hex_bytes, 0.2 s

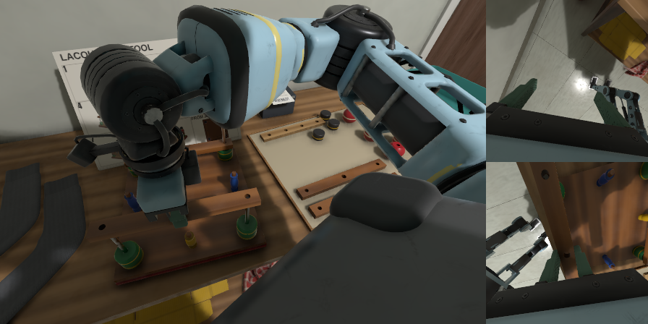R -103 314 187, -1 100 0, -25 0 97, 28. L -536 313 -288, 0 100 0, 78 0 63, 110. Base. Head -39 47. Camera 469, 0 73 68, 100 0 0

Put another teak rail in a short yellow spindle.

8007FF84A800800800FFF800800800800800800000800800800800800
